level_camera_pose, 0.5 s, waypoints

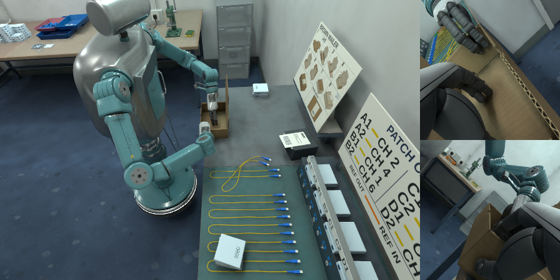R -79 787 773, 0 88 48, 0 -48 88, 15, tips 15 35 122, 20 65 126, 3 66 126. L -36 804 913, 8 100 0, -7 1 100, 79, tips 15 0 124, 21 -94 125, 4 -94 125. Base. Camera 1621, -5 73 68, 100 7 0
R480697443500588548500452588015t500500500i500500500m500500500 L491701478508600500493501600079t500500500i500500500m500500500 B500500500

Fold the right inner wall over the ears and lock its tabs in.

R480696443500584555500445584001t503522491i500479492m501490496 L491703479507600500493500600078i499502500m500501500
